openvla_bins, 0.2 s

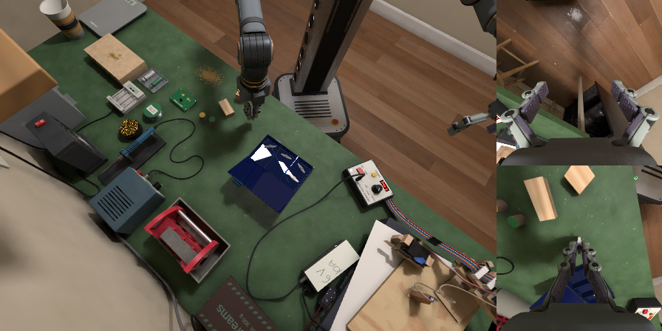R 11 -161 697, -2 35 93, 95 -28 12, 9. L 638 -98 658, -1 35 94, 100 -6 3, 106. Camera 655, 1 -35 -94

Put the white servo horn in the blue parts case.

136 142 118 127 138 154 19 128 128 128 128 128 128 255
